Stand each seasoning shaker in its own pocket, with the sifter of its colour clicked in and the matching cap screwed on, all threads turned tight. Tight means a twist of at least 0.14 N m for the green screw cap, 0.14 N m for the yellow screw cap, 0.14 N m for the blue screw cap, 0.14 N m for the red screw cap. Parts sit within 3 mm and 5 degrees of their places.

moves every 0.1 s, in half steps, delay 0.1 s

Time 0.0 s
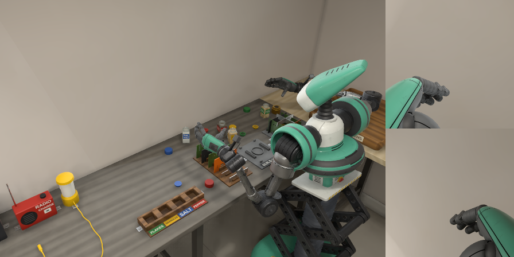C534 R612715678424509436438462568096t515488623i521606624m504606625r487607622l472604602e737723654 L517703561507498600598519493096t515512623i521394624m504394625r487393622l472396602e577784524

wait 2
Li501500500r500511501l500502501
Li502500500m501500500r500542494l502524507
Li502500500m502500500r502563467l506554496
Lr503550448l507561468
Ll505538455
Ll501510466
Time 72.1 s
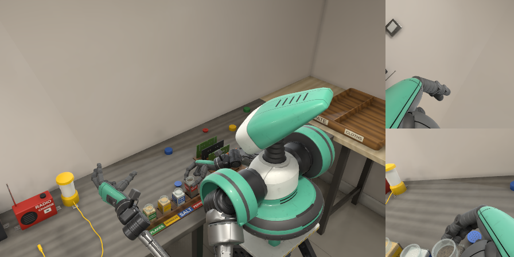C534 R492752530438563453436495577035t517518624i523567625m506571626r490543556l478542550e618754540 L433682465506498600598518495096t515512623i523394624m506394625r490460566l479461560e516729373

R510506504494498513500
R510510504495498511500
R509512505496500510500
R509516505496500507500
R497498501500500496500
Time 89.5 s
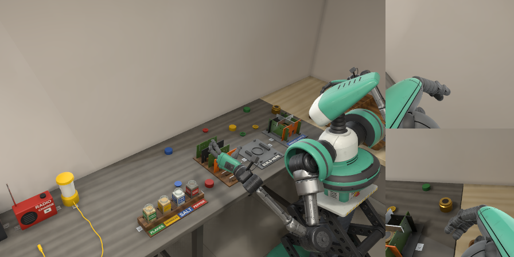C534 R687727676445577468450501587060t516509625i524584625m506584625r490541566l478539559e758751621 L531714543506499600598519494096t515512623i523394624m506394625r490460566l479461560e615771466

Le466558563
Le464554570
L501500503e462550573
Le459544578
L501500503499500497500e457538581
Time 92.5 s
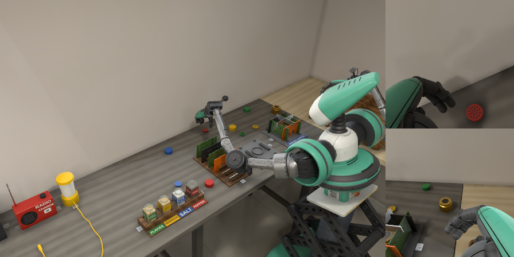C534 R687727676445577468450501587060t516509625i524584625m506584625r490541566l478539559e758751621 L515760656511598514568503427054t515487624i524419625m506419625r490460566l479461560e547744551

L497550573480512518500
L499538551487508513500
L499522528495504509500
hold
hold
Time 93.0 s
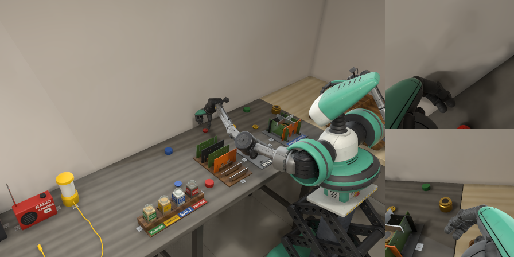C534 R687727676445577468450501587060t516509625i524584625m506584625r490541566l478539559e758751621 L513770669500600500562500421054t515487624i524419625m506419625r490460566l479461560e559734572

hold
hold
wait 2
L502500504
hold
hold
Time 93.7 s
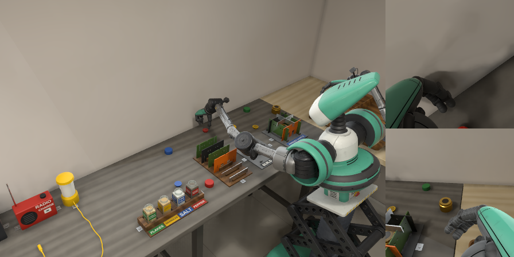C534 R687727676445577468450501587060t516509625i524584625m506584625r490541566l478539559e758751621 L513770669500600500562500421054t515487624i524419625m506419625r490460566l479461560e559735572

hold
L501502498
L503504495
L504504493
L506504494
L504504493
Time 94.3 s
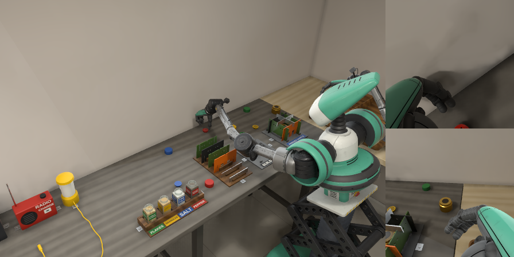C534 R687727676445577468450501587060t516509625i524584625m506584625r490541566l478539559e758751621 L514770668500600500562500421054t515487624i524419625m506419625r490460566l479461560e558737570

L504506490497500501500
L505504491
L506504494
L503506495
L502510497
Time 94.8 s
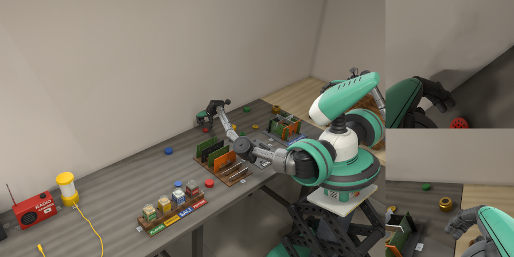C534 R687727676445577468450501587060t516509625i524584625m506584625r490541566l478539559e758751621 L515771666499600499562500421054t515487624i524419625m506419625r490460566l479461560e557739568

L500512500
L499512502
L501512503
L502512501
L502512501
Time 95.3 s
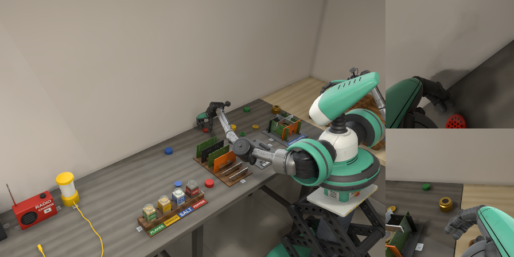C534 R687727676445577468450501587060t516509625i524584625m506584625r490541566l478539559e758751621 L515774666500600499562499421054t515487624i524419625m506419625r490460566l479461560e556740568

L500512500
L500512500
L500512500
L500516500
L500500500
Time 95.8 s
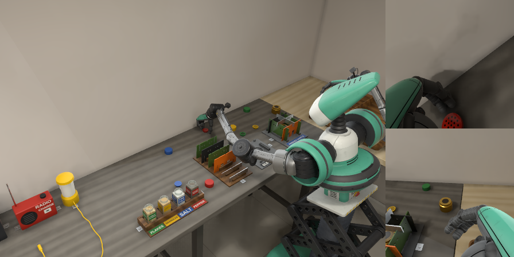C534 R687727676445577468450501587060t516509625i524584625m506584625r490541566l478539559e758751621 L515776666499600500562500421053t515487624i523419625m506419625r490460566l479461560e556741567

hold
hold
hold
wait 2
L497500501t500494500i500505500m500504500
L496498500500498500500
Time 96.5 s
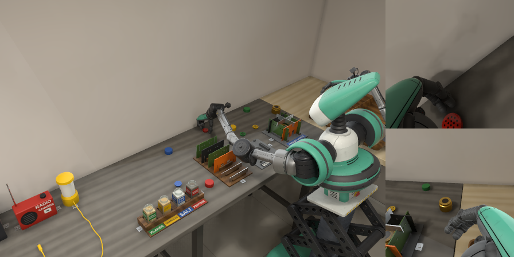C534 R687727676445577467450501587060t516509625i524584625m506584625r490541566l478539559e759751621 L515776666499600499562500421054t515487624i523419625m506419625r490460566l479461560e557741568

Li500505500m501504500
Lt500496500i500505500m501504500
Li500505500m500504500
Lt500497500i500505500m500504500
Lt500497500i500505500m500504500
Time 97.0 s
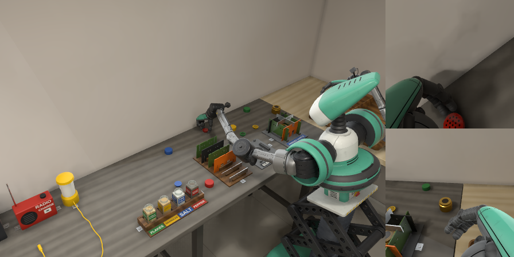C534 R687727676445577467450501587060t516509625i524584625m506584625r490541566l478539559e758751621 L515776666499600499562500422039t515480624i523427625m507425625r490460566l479461560e557741568

Lt500497500i500505500m500504500
Lt500497500i500505500m500504500
L499500502t500497500i500505500m500504500
L498490499t500501500i500501500m500504500
L499474497m500501500
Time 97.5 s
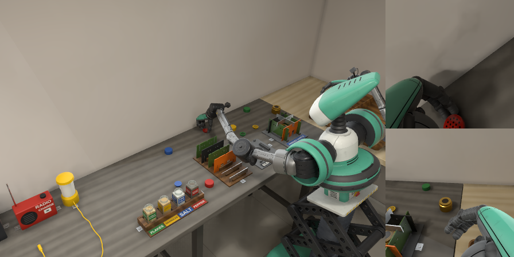C534 R687727676445577467450501587060t516509625i524584625m506584625r490541566l478539559e758751621 L515776666499600499562500422030t515478624i524433626m506431625r490460566l479461560e556741568

L497448486t500492499i500505499m500502500r500500499l500500499
L495430474501502498500t501483497i499508498m500504499r500500497l501500497
L489418449i499508498m500505498
L486420423i499508498m499506498r500500497l501499497
L482432400t502484496i499510497m499507497r500500497l501500497
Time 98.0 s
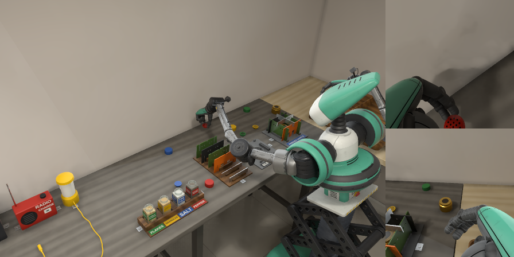C534 R687727676445577467450501587060t516509625i524584625m506584625r490541566l478539559e758751621 L513760658500600500562500421019t515470623i523438625m506434624r490460564l479461557e550738560

L480448384t501489496i499507498m500507498r500500497l500500498
L477464373t499508503i501497502m501498502r500500504l500501504e460510393
L482478392t498508504i501498503m501500503
L491492443498500499500t499506504i501499502m500501502l500500504
Lt500498501i500504500m500504500
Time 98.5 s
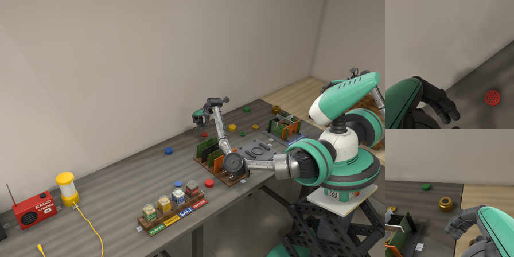C534 R686727676445577467450501587060t516509625i524584625m506584625r490541566l478539559e758751621 L508749630499600500562500422013t515467624i524441626m507438625r491460566l479461559e542741538

Lt500494500i500506500m500505500
Lt500494500i500505500m500505500
Lt500495500i500505500m500505500
R502496501 L500496500t500495500m500505500
R503484499e490500508 L501482498502500501500t500498499m500501499e507494504
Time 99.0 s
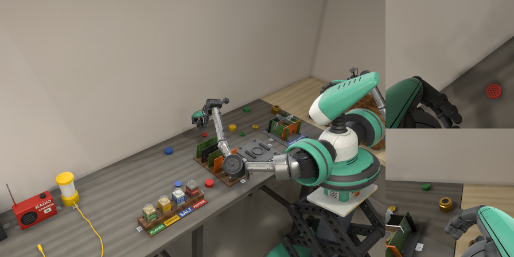C534 R686727676445577467450501587060t516509625i524584625m506584625r490541566l478539559e758751621 L509749630500600500562500421000t515461625i524448626m507445625r490460566l479461560e542741538

R502468497502500501500e484492511 L504462498t501490497i498506498m499505498r500500498l500500498e515482509
R499504502498500499500 L500502500500500500500t502483493i497509496m499508496r500500497l500500497e498498499
L498486499t502480492i497510495m499509496l501500497
Lr500500497l501499497
Li498509496r500500497
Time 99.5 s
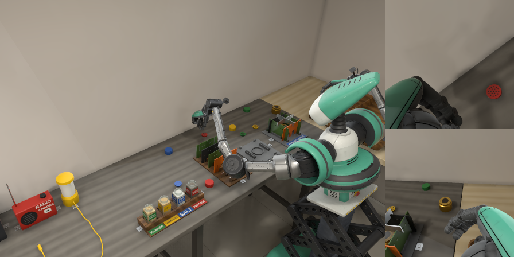C534 R687727676445577467450502587060t516509625i524584625m506584625r490541566l478539559e758750621 L508749630500600500562500421000t515456623i523450625m506450624r491460563l479461557e542741539

Lt502484493l500500498
L502502501t502485493i498508497m499506497r500500498l500500498
L503506507509500501500t501496497i500499500m500497500r499500500l501500500
L502512515518500502500t500518501i501482502m501480502r499500503l500500503
L502526534530500504500t499533501i501470501m500470502r500500504l500501504
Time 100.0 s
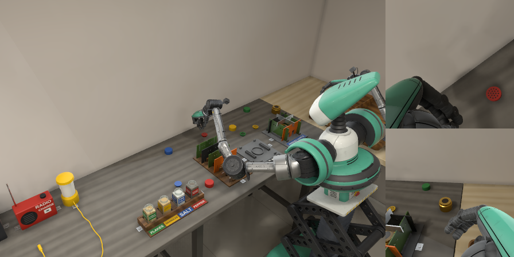C534 R687727676445577467450502587060t516509625i524584625m506584625r490541566l478539559e758750621 L509750632499600506562505422000t515457622i525445626m505444625r490460561l479460555e542743537

L506542555535500505500t499532502i500476500m500474501
L510556575527500502500t500519500i499484499m500486500r500500502l500500502
L511562585509500501500i499494499r500500502l500500502
L511564582485500498500
L510556572469500497500t500500501i499500499m501500499
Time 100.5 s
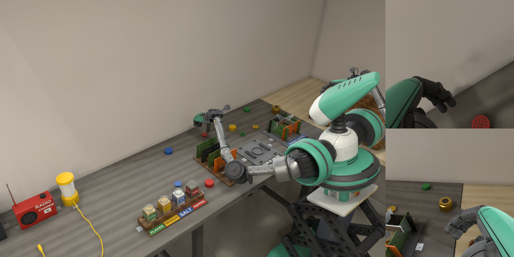C534 R687727676446577467450502587060t516509625i524584625m506584625r490541566l478539559e758750621 L511762648498598521561518423055t515488624i524419626m506418626r490460565l479461559e545750540

L507538549467500496500t500499500
L505524526473500498500t500499500
L502510508484500499500
L501502503
L500500500
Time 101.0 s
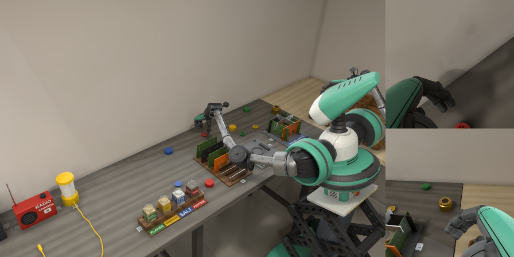C534 R687727676446577467450502587060t516509625i524584625m506584625r490541566l478539559e758750621 L512770656500600499562499421054t515488624i524419625m507418625r490460566l479461560e551743559

hold
hold
hold
L501498498
L499498497
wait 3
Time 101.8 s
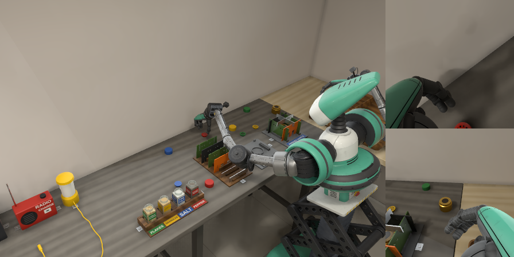C534 R687727676445577467450502587060t516509625i524584625m506584625r490541566l478539559e758750621 L512770656500600500562500421054t515488624i524419625m507418625r490460566l479461560e551743559

L501500498
L502502497
L501504494
L502506492
L502506492
L501506494
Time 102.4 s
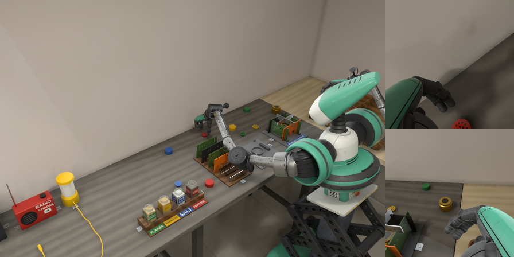C534 R687727676445577467450502587060t516509625i524584625m506584625r490541566l478539559e758750621 L512771655500600500562500421054t515488624i524419625m507418625r490460566l479461560e551745558

L501506494
L502510497
L501510498
L500512500
L500512500
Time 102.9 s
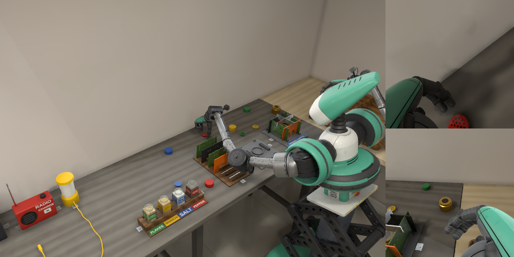C534 R687727676445577467450502587060t516509625i524584625m506584625r490541566l478539559e758750621 L513774654500600500562500421054t515488624i524419625m507418625r490460566l479461560e551746556

L500512500
L500510500
L500510500
L500512500
L500512500
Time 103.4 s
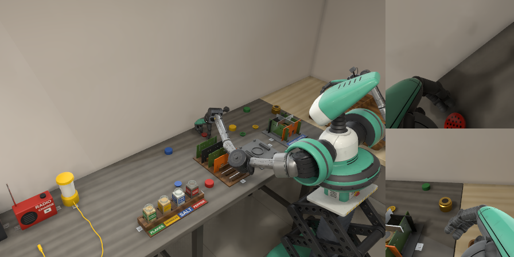C534 R687727676445577467450502587060t516509625i524584625m506584625r490541566l478539559e758750621 L512776654500600500562500421054t515488624i524419625m507419625r490460566l479461560e551748556

L500500500
Lm500500501
hold
hold
L503500499
hold
